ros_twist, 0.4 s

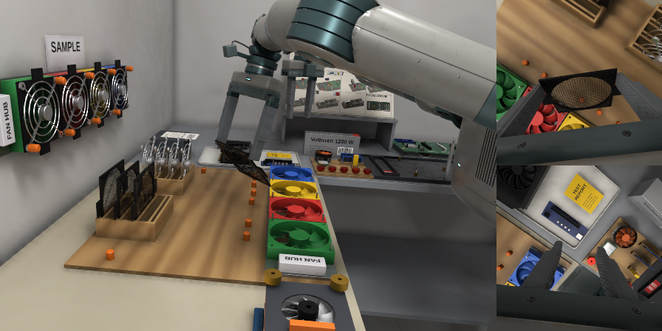R 464 -461 175, 0 0 -100, -87 -50 0, 56. L 622 -72 156, 21 18 -96, 66 -75 1, 119. Base. Camera 555 777 385, 4 -95 -30, -100 -7 6

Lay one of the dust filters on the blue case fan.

right_twist: {linear: {x: 0.000, y: 0.000, z: 0.000}, angular: {x: 0.00, y: 0.00, z: 0.00}}
right_gripper: {position: 0.056}
left_twist: {linear: {x: -0.121, y: -0.133, z: -0.052}, angular: {x: -0.58, y: 0.39, z: 0.70}}
left_gripper: {position: 0.109}
cmd_vel: {linear: {x: 0.000, y: 0.000}, angular: {z: 0.000}}
